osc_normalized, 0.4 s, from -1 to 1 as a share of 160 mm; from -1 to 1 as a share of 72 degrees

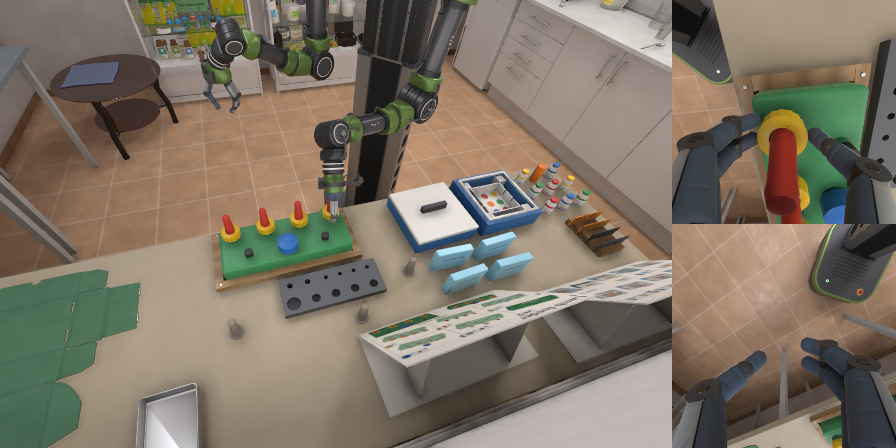R 396 -391 212, 0 0 -100, -37 93 0, 37, tips 0 -28 146, 12 27 147, -12 26 147. L 522 118 95, 0 -1 -100, 81 59 -1, 52, tips 0 34 145, 12 -34 146, -12 -34 146. Base. Camera 1076 426 814, -56 -29 -78, -51 86 4

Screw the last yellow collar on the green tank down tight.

[0.001, -0.002, -0.001, 0.000, 0.000, 0.000, 0.40, 0.000, 0.000, 0.000, 0.000, 0.000, 0.000, 0.000, 0.000, 0.000, -0.006, 0.001, 0.002, 0.003, -0.001, 0.563, 0.29, 0.000, -0.025, 0.000, 0.000, 0.021, 0.000, 0.000, 0.022, 0.000, 0.000, 0.000, 0.000]
